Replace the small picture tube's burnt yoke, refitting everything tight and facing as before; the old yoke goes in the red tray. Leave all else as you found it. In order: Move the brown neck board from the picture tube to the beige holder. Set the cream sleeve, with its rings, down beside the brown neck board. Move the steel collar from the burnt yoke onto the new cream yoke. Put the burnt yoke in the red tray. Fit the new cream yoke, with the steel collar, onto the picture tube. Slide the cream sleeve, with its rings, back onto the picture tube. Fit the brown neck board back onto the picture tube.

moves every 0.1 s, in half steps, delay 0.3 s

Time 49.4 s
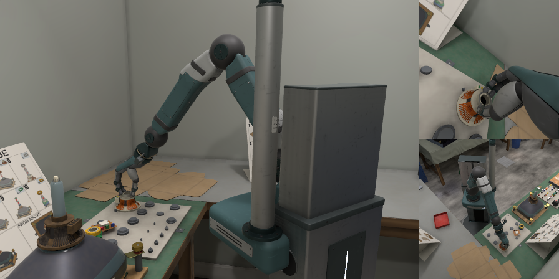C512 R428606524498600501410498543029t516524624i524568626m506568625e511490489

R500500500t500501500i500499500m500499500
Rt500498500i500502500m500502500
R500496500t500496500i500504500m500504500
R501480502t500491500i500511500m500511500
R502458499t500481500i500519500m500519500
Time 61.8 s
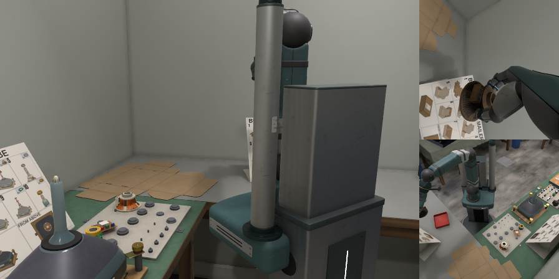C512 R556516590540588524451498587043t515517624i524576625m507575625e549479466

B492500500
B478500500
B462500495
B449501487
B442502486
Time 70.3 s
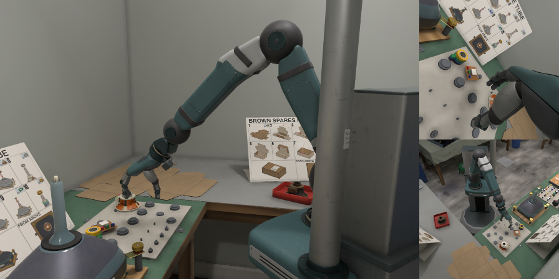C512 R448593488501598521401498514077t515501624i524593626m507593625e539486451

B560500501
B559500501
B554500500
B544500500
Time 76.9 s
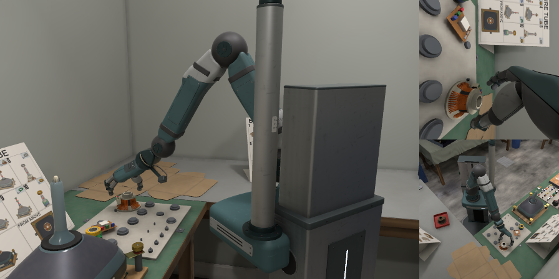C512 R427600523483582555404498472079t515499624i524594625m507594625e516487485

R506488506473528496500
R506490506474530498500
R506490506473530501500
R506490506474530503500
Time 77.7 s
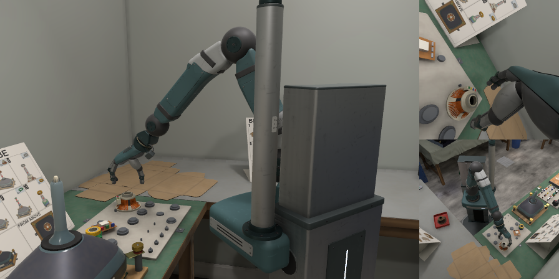C512 R429594524501598522401498513079t515499624i524594625m507594625e520485485

R508492507480532509500
R508494507480532509500
R509494504481532510500
R509494504479532511500
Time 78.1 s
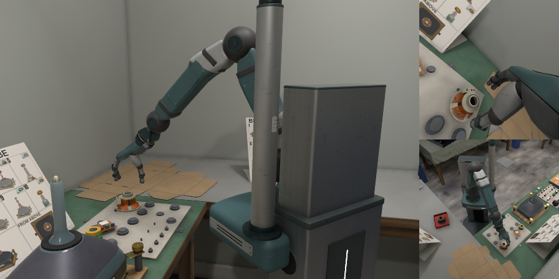C512 R431593524500600506407498536079t515499624i524594625m507594625e521485485

R510494506480532513500
R510496506481532515500
R512496505482532517500
R512496505482530517500
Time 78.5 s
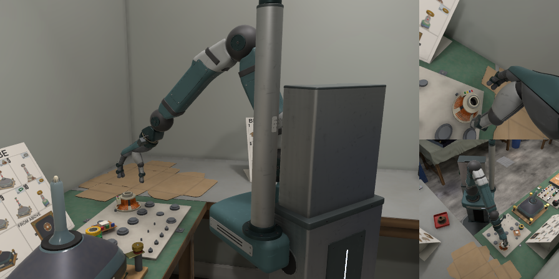C512 R432591524492599492418498557079t515499624i524594625m507594625e523484485

R512498505483530518500
R512500505483530518500
R514500504484528520500
R514500504485528522500
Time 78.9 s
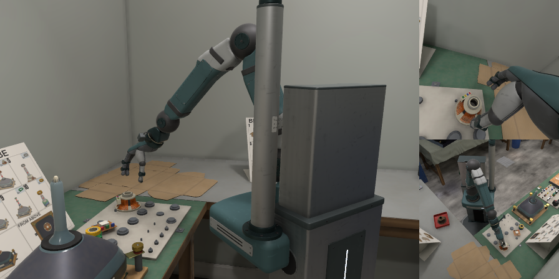C512 R433591525477596482433498574079t515499624i524594625m507594625e526483485

R514504504486526525500
R514506506486526525500
R517510507487526527500
R517512507488524529500
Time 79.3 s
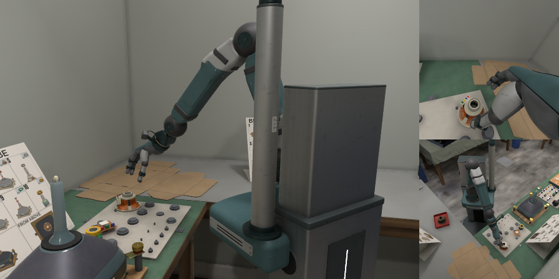C512 R435590526459588478450498587079t515499624i524594625m507594625e528483484

R515524508490522528500
R514536509490518524500
R511546508494512514500
R506546503
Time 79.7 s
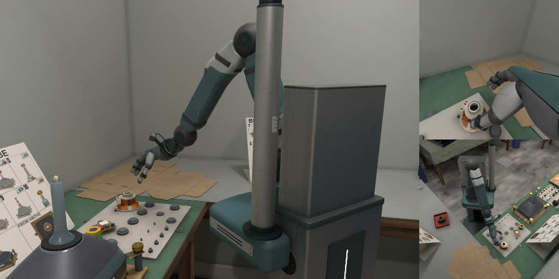C512 R438592527438576480466498594079t515499624i524594625m507594625e526484486

R503532501499502503500
hold
hold
hold
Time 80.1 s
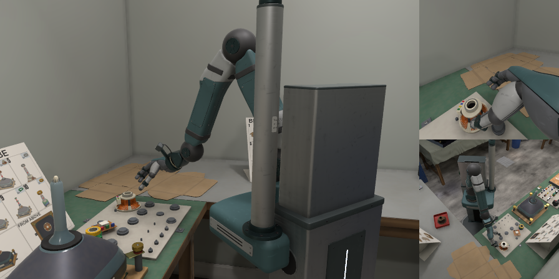C512 R439600528431570481473499596079t515499624i524594625m507594625e518487491

hold
R492512498500500504500t500506500i500495500m500495500
R484524495499500507500
R473536492498498508500t500502500i500499500m499500500
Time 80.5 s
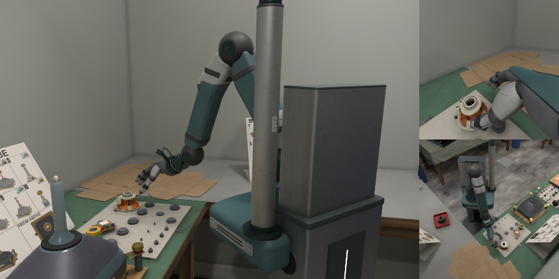C512 R439601528430569482473499596079t515499624i524594625m507594625e518488491

R465538489497498506500t500505500i500498500m500498499
R465534489498496505500t500501500i500499500m499500500
R472526490499496503500t500505500i500497500m500497500
R481518494500496500500t500499500i500499500m500499500
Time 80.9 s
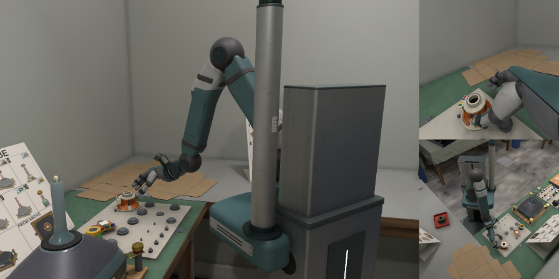C512 R434607526427565480473499596071t515504624i524590625m506590625e509493495

R486512496
R492506498
hold
hold
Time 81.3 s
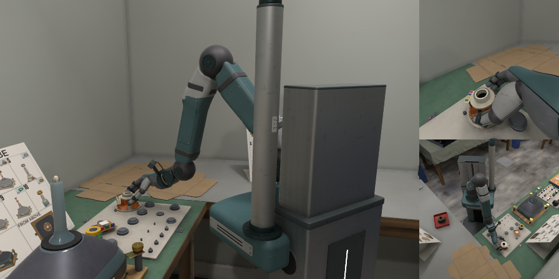C512 R429611525427565478470499595067t515506624i524588625m506588625e503497497

hold
Rt500505500i500495500m500495500
hold
Rt500505500i500495500m500495500
Rt500505500i500495500m500495500
Rt500505500i500495500m500495500
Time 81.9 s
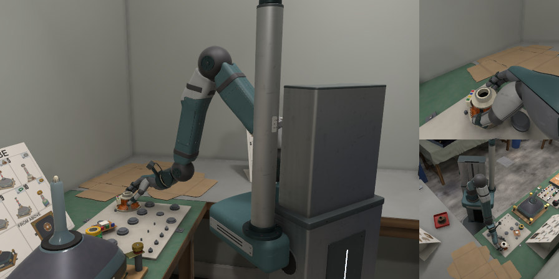C512 R429612525427565478470499595063t515507624i524586625m506586625e503497497

Rt500504500i500495500m500495500
Rt500504500i500495500m500495500
Rt500504500i500495500m500495500
Rt500499500i500501500m500495500
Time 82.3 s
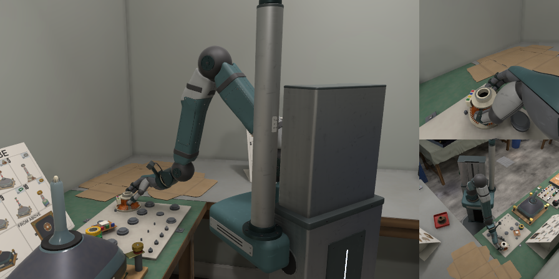C512 R429612525427565478470499595051t515513624i524579625m506580625e503497497

Rt500503500i500499500m500499500
Rt500509499i499496499m500498499
Rt501515498i499493499m500496498
R500492500
R500476500t500514498i500493499m500494499
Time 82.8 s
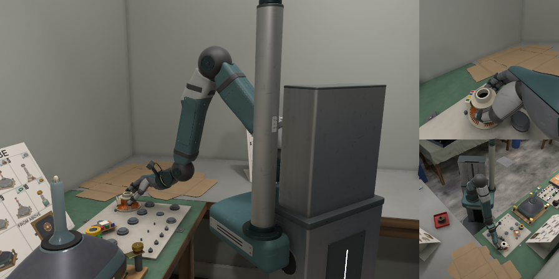C512 R429612525427565478470499595047t515515624i524577625m506576625e503497497

R501452497m500493499
R500432491501498502500t502513498
R495424473501494502500
R489430449500488500500
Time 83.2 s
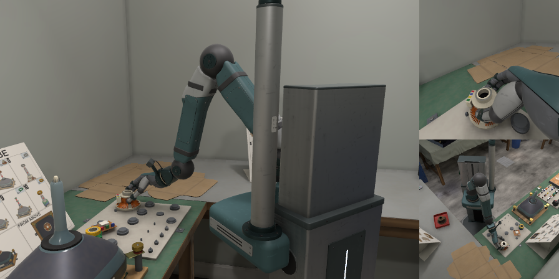C512 R429607525427565478470499595045t514516624i524576625m506576625e507494495

R485436426500484500500
R484440411500480500500
R484438402500478500500
R484438398500476500500
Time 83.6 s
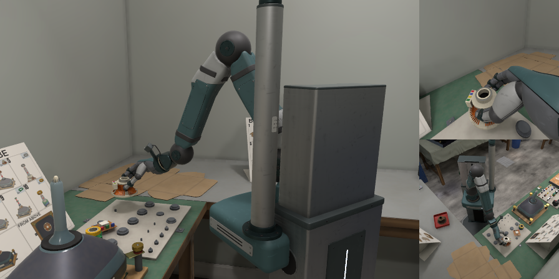C512 R427593516429565473463498593045t515516624i524576625m507576625e518486486

R485438397500476500500
R488440397498476501500
R492440396498476501500
R493438395498476501500
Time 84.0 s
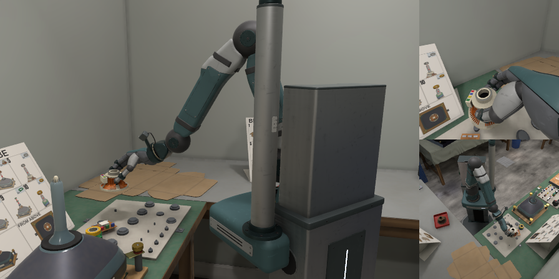C512 R424581496434565463449498586045t515516624i524576625m507576625e529482477

R493438395500476500500
R496438395500476500500
R498438394500476500500
R500438394498476501500
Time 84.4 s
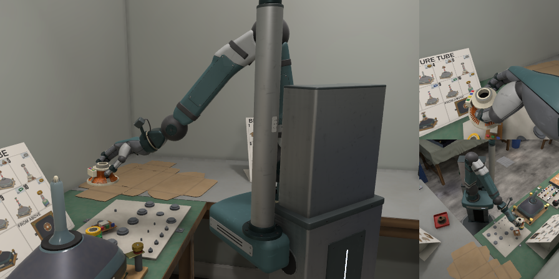C512 R423569475441565452436498577045t515516624i524576625m507576625e540479473

R502438394498476501500
R504438393498476501500t503514498i499493499
R507438394500476500500
R509438395500476500500
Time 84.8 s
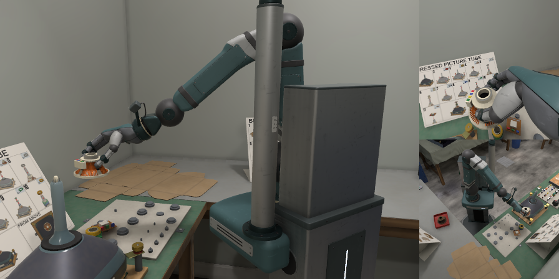C512 R423557455449565443425498566045t515516624i524576625m507576625e548479472

R510444392498476501500
R507454387498476501500
R501470384498476501500
R498484383500476500500
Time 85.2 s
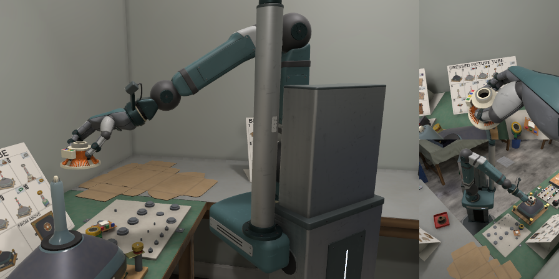C512 R425545434459565436415498553045t516516624i524576625m507576625e552479473

R499494396500480500500
R499496419498484501500
R498498446498490501500
hold
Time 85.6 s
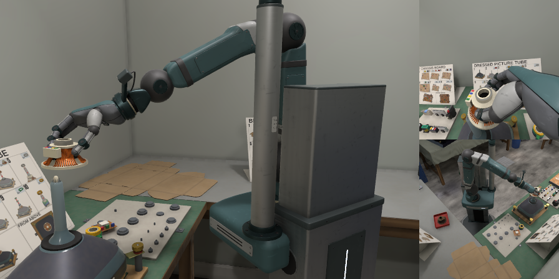C512 R426541412470565431408498539045t516516624i524576625m507576625e546479470

R501498490
hold
hold
hold
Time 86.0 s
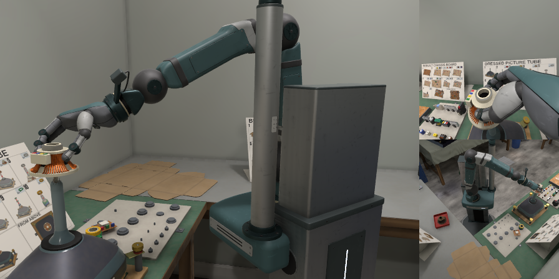C512 R425541405473565429406498535045t516516624i524576625m506576625e543479469

R500516500
R500532500
R500544500
R500546500
R500548500
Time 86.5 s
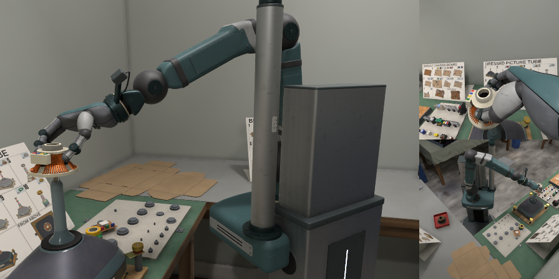C512 R425543405473565429406498535045t516516624i524576625m506576625e542479468

R500552500
R500548500507496496500
R499540498515492494500t501514498
R496522497526486493500
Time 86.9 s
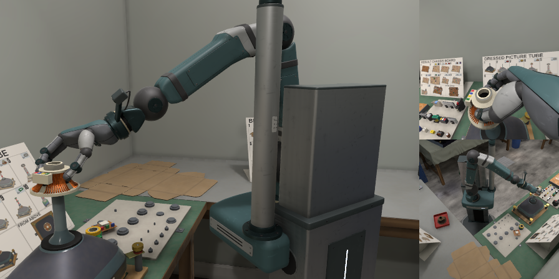C512 R425553405473565429406498534045t516516624i524576625m506576625e537480466

R495510496530482493500
R497500495532480492500
R497500495532478492500
R497500495533476494500
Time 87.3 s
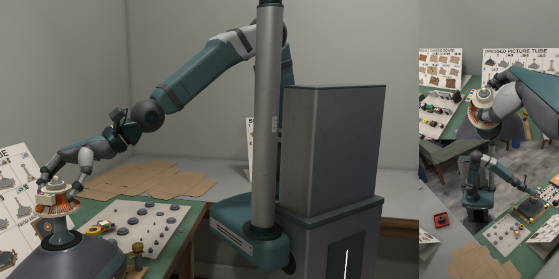C512 R425560404480574436404498528044t515516624i524575625m506576625e533481465

R497500495530474497500
R497500495529472498500i500496500
R497502495530472500500
R499502494528470501500
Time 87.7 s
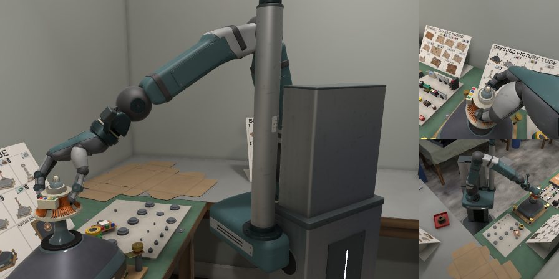C512 R425561404493588453401498512044t515516624i524574625m506576625e530482463

R499502494526470502500
R499502494524470503500
R499502494525470505500
R500502496523468506500
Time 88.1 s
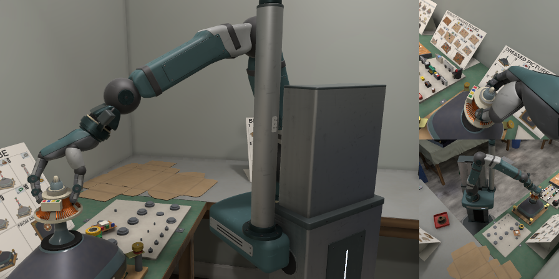C512 R425562404500596471400498491043t515517624i524574625m506576625e527483461

R502502495523468508500
R502502495523468508500
R502504495521468509500
R502504495522468511500
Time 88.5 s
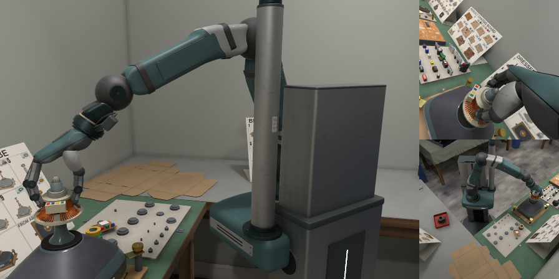C512 R425563404502599488405498469043t516516624i524574625m506575625e525483460

R503504496520468512500
R503504496521468514500
R504504495519468515500
R504504495517468516500t499513498
